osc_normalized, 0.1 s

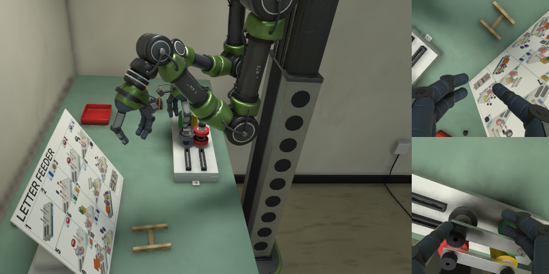R 270 16 135, 0 1 -100, 44 -90 -1, 69, tips 0 -48 146, 12 38 147, -12 38 146. L 401 320 257, 0 0 -100, 75 67 0, 34, tips 0 26 146, 12 -25 146, -12 -25 147. Base. Camera 315 1087 773, -12 -82 -55, -99 8 9

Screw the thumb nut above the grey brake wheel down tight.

[-0.018, -0.047, 0.000, 0.000, 0.000, 0.000, 0.13, 0.000, 0.010, 0.000, 0.000, 0.000, 0.000, 0.000, 0.000, 0.000, 0.002, -0.003, 0.000, 0.000, 0.000, 0.000, 0.46, 0.000, 0.000, 0.000, 0.000, 0.000, 0.000, 0.000, 0.000, 0.000, 0.002, 0.001, 0.000]
